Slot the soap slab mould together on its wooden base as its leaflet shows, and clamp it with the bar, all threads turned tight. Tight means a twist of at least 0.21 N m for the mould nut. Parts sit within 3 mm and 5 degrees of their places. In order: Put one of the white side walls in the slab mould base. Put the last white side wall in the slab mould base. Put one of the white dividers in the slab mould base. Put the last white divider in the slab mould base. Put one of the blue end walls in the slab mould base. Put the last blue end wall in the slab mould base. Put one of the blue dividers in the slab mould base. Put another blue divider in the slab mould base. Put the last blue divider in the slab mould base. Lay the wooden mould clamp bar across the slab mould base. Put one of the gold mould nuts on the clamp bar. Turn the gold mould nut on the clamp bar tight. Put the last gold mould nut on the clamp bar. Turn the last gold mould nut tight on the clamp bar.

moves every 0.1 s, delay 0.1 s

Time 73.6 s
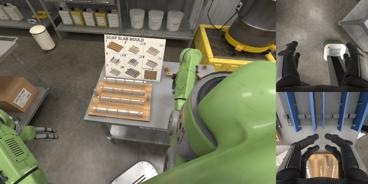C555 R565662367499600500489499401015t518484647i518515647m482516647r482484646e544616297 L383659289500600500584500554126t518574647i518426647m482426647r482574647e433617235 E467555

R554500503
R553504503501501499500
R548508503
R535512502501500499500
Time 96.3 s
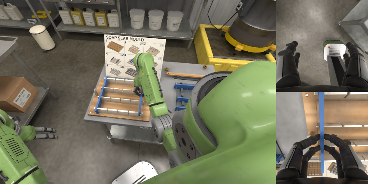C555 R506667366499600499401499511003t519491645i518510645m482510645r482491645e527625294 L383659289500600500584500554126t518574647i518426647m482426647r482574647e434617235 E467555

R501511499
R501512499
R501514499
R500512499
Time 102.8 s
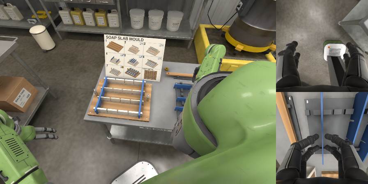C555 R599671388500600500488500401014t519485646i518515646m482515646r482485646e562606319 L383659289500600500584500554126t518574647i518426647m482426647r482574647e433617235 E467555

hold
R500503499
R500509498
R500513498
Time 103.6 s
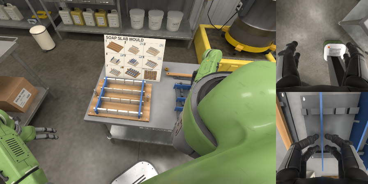C555 R598678387500600500488500401014t519485646i518515646m482515646r482485646e562608319 L383659289500600500584500554126t518574647i518426647m482426647r482574647e433617235 E467555

R500500498
hold
Rt500502500i500498500m500498500r500502500
Rt500504500i500496500m500495500r500504500
Ri500496500
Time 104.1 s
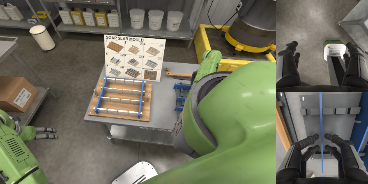C555 R599679387500600500488500401012t519486646i518514646m482515646r482485646e562609319 L383659289500600500584500554126t518574647i518426647m482426647r482574647e433617235 E467555

Rt500504500i500495500m500495500r500504500
Rt500504500i500495500m500495500r500504500
Ri500495500m500495500r500504500
Rt500499500i500495500m500495500r500504500
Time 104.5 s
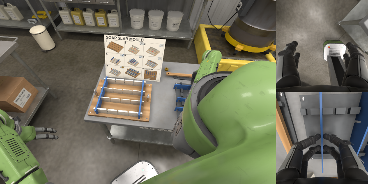C555 R599679387500600500488500401003t519490646i518510647m482510647r482490646e562609319 L383659289500600500584500554126t518574647i518426647m482426647r482574647e433617235 E467555

Rt500505498i500491496m500491496r500508497
Rt500519490i500474484m500474484r500526485
Rt500530481i500461470m500461470r500541470
Rt500533478i500458466m500458465r500544465
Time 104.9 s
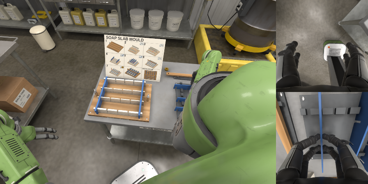C555 R599679387500600500488500401000t519491646i518507646m482507646r482491646e562609319 L383659289500600500584500554126t518574647i518426647m482426647r482574647e433617235 E467555

Rm500459466
Rt500531479
Rr500542466
hold
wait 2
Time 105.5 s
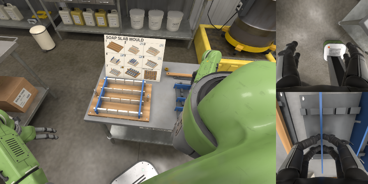C555 R599679387500600500488500401000t519492645i518506646m482506645r482492645e562609319 L383659289500600500584500554126t518574647i518426647m482426647r482574647e433617235 E467555

hold
R499498499
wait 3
R500490499e500502500
R500479499
R500467498500501500500
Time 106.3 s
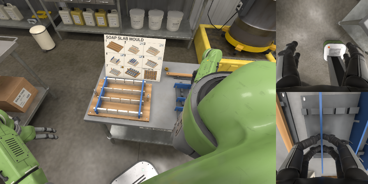C555 R598674387500600500488500401000t519492645i518506646m482506645r482492645e561608319 L383658289500600500584500554126t518574647i518426647m482426647r482574647e433617235 E467555

R498457498500503500500
R489454497499508501500
R478458496499514501500
R463472495499517500500
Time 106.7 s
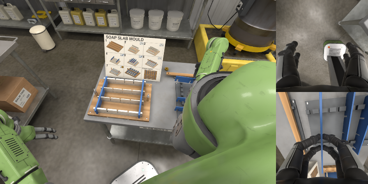C555 R595658387500600500479500402000t519493645i518506646m482506645r482492645e560604318 L383658289500600500584500554126t518574647i518426647m482426647r482574647e433617235 E467555

R451487493499518500500
R445495492499518501500
R444498493499518501500
R444500493499518501500
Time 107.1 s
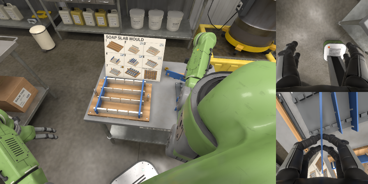C555 R575653384500600500454500411000t519493645i518506646m482506645r482492645e551606313 L383659289500600500584500554126t518574647i518426647m482426647r482574647e433617235 E467555

R444500492499518501500
R444500492499517501500
R444500492500517501500
R444500492500518501500
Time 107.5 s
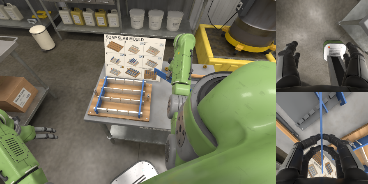C555 R551653382500600500433500426000t519493645i518506646m482506645r482492645e541610309 L383658289500600500584500554126t518574647i518426647m482426647r482574647e433617235 E467555

R444500492499518501500
R444499492499518501500
R444499492499518501500
R445500492500517501500
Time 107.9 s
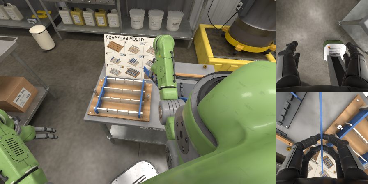C555 R526653379500600500415500447000t519493645i518506646m482506645r482492645e533614306 L383659289500600500584500554126t518574647i518426647m482426647r482574647e433617235 E467555

R445499493500517501500
R445499493500517501500
R445499493500518501500
R445499492500518501500
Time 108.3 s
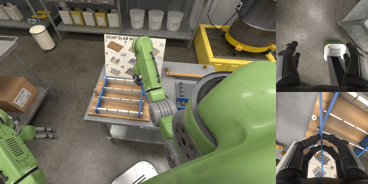C555 R502653376500600500404500471000t519493645i518506646m482506645r482492645e524616307 L383659289500600500584500554126t518574647i518426647m482426647r482574647e434617235 E467555

R446499492500517501500
R446499492500517501500
R446499493500517501500
R448501493500514501500
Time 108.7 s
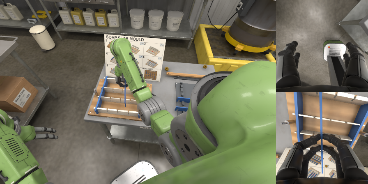C555 R478653373500600500400500498000t519493645i518506646m482506645r482492645e514617309 L383659289500600500584500554126t518574647i518426647m482426647r482574647e434617235 E467555

R452504493500510501500
R464508495500506501500
R477512497m500459468
R490512498
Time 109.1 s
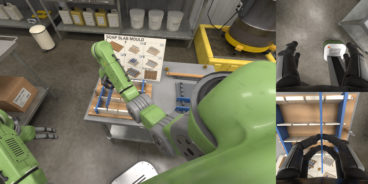C555 R459656371500600499401500511000t519493645i518506646m482506645r482492645e504618313 L383659289500600500584500554126t518574647i518426647m482426647r482574647e434617235 E467555

R498510499501499502500
R502507499
R502504499
hold
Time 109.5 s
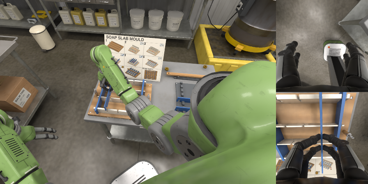C555 R457661371498600500401498511000t519493645i518506646m482506645r482492645e503621312 L383659289500600500584500554126t518574647i518426647m482426647r482574647e434617235 E467555

R501500500
hold
hold
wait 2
R502499499
